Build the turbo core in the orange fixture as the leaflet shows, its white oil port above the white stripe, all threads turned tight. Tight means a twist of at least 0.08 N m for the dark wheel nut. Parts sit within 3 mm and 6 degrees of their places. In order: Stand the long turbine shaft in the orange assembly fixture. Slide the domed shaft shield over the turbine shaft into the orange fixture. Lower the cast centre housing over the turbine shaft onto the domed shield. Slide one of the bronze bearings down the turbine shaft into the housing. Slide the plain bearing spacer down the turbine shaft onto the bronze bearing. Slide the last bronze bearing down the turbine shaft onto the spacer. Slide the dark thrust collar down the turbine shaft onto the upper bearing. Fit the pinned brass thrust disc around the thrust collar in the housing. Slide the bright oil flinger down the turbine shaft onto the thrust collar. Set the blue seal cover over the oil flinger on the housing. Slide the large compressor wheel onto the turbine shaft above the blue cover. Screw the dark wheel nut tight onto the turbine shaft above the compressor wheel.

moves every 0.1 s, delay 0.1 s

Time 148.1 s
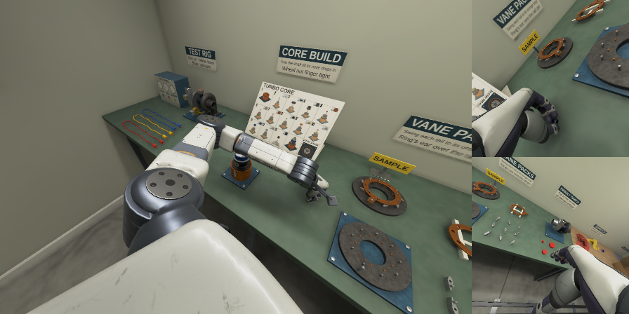C543 R631561160500600500584500554096t515488623i521606624m504606625r487607622l472604602e567569109 L574636336500600500410500455007t515467625i524443626m506446626r490460566l479461559e477575363 E557543

L500497500i498507498m499505498r500500497l501499497
L500492500r500500497
L500482501500499500500e501489502
L499472501500496500500r500500497l500500498
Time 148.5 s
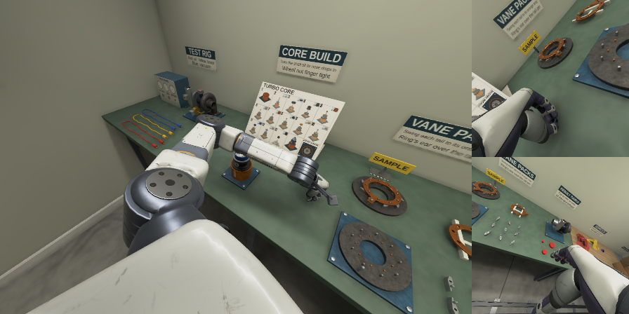C543 R631561160500600500584500554096t515488623i521606624m504606625r487607622l472604602e567569109 L574634336500600500411500455006t515465624i524442626m506445625r490460562l479460555e477575363 E557543

L494461503500492500500
L488454505500488500500
L481452509500484500500t500489497r500499498l500499498
L473454513500481501500
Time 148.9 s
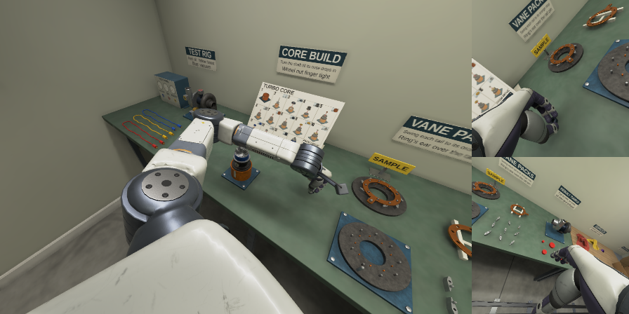C543 R631561160500600500584500554096t515488623i521606624m504606625r487607622l472604602e567569109 L571620337500600500416500446006t515465624i524443626m506446625r490460559l479460553e476569364 E557543

L467459517500479501500
L463464519500477501500m500504498r500499498l500499499e478480502
L460470520500476500500
L457474521500476500500
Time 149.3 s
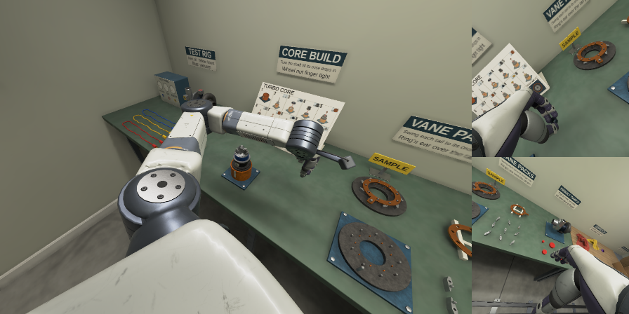C543 R631561160500600500584500554096t515488623i521606624m504606625r487607622l472604602e567569109 L559603344500600500435500424006t514466624i524443626m506446625r490459557l478459551e469562365 E557543

L456478522500476501500r499498499
L454481523500476501500
L453485524500476501500
L452489524500477501500
